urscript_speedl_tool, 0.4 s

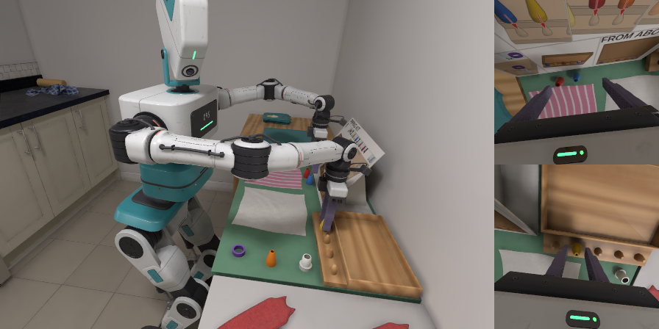R 281 527 659, 0 100 0, -12 0 -99, 42. L 307 473 986, 0 100 0, -12 0 -99, 128. Base. Camera 577, 2 45 89, 100 -5 0

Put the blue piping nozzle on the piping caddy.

speedl(in_tool([-0.096, 0.089, -0.114, 0.01, 0.00, 0.00]), a=5) # right
rq_move(130) # right
speedl(in_tool([0.001, -0.001, 0.014, 0.00, 0.00, 0.00]), a=5) # left
rq_move(75) # left
set_base([0.000, 0.000, 0.000])
